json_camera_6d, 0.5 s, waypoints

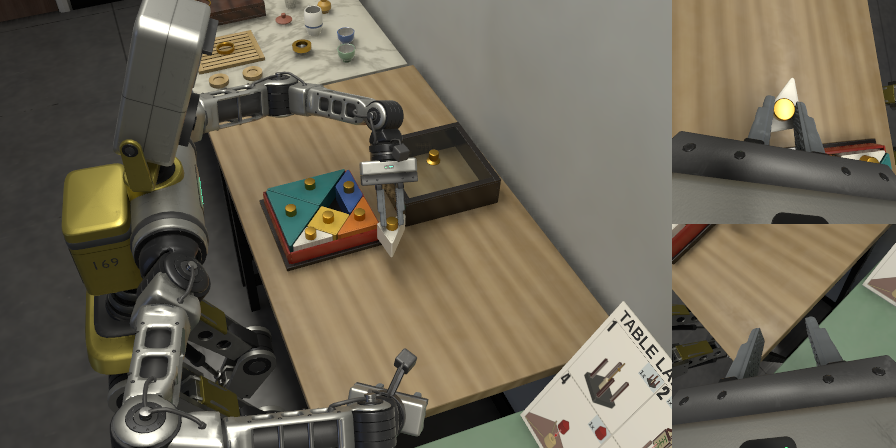R 98 273 1194, 24 2 97, 95 18 -24, 51. L 113 -9 1514, 8 99 8, -100 8 -2, 23. Base. Camera 1192, -4 -71 -70
{"right": {"position": [0.098, 0.273, 1.194], "rotation": [0.177, -0.984, -0.020, 0.954, 0.177, -0.243], "gripper": 0.051}, "left": {"position": [0.113, -0.009, 1.514], "rotation": [0.027, 0.080, -0.996, -0.996, 0.083, -0.021], "gripper": 0.023}, "base": [0.000, 0.000, 0.000]}

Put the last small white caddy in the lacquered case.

{"right": {"position": [0.098, 0.273, 1.194], "rotation": [0.177, -0.984, -0.020, 0.954, 0.177, -0.244], "gripper": 0.051}, "left": {"position": [0.015, -0.103, 1.588], "rotation": [0.431, -0.039, -0.901, -0.802, 0.440, -0.403], "gripper": 0.010}, "base": [0.000, 0.000, 0.000]}
